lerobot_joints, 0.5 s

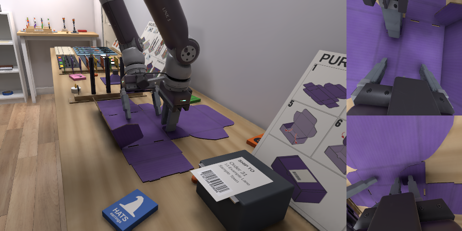R joints -12 69 7 69 21 35 -7, 538 -44 24, -1 20 -98, 2 -98 -20, 23. L joints -2 58 30 68 59 38 -139, 497 54 20, 1 -53 -85, -100 -2 0, 90. Torso joints 812. Base. Camera 267 -588 318, 42 81 -40, 90 -44 6
{"right_j1.pos": -11.6, "right_j2.pos": 69.2, "right_j3.pos": 7.3, "right_j4.pos": 69.0, "right_j5.pos": 20.9, "right_j6.pos": 34.8, "right_j7.pos": -6.7, "right_grip.pos": 24, "left_j1.pos": -2.1, "left_j2.pos": 57.9, "left_j3.pos": 29.8, "left_j4.pos": 68.1, "left_j5.pos": 58.8, "left_j6.pos": 38.5, "left_j7.pos": -138.7, "left_grip.pos": 95, "t1.pos": 811.7, "forward.pos": 0.0, "left.pos": 0.0, "turn_left.pos": 0.0}

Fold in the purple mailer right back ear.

{"right_j1.pos": -12.5, "right_j2.pos": 65.0, "right_j3.pos": 6.1, "right_j4.pos": 71.7, "right_j5.pos": 9.1, "right_j6.pos": 37.1, "right_j7.pos": 4.1, "right_grip.pos": 37, "left_j1.pos": -2.5, "left_j2.pos": 60.2, "left_j3.pos": 29.5, "left_j4.pos": 66.6, "left_j5.pos": 58.2, "left_j6.pos": 38.3, "left_j7.pos": -138.4, "left_grip.pos": 96, "t1.pos": 810.5, "forward.pos": 0.0, "left.pos": 0.1, "turn_left.pos": 0.0}
